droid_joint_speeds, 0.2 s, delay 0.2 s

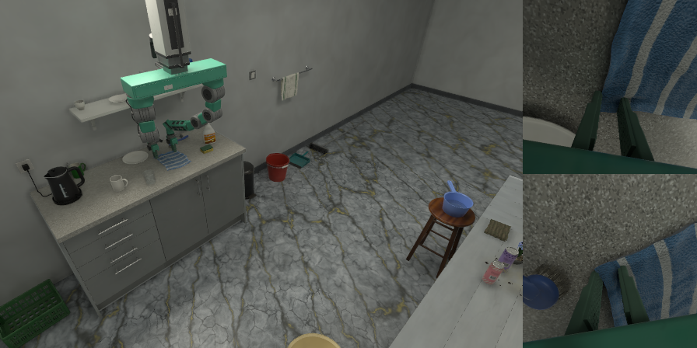R joints -17 10 33 32 153 93 79, 482 -84 1, -5 0 -100, -100 -1 5, 24. L joints -18 9 44 17 156 87 -98, 482 79 1, -5 0 -100, -100 0 5, 23. Torso joints 560. Base. Camera -1773 776 1411, 64 -51 -58, -63 -78 -1

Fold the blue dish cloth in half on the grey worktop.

[0.01, 0.01, -0.02, -0.01, 0.02, -0.02, 0.00, 0.86, -0.01, -0.02, 0.00, 0.01, 0.00, -0.02, 0.02, 0.89, -0.001, 0.000, 0.000, 0.00]
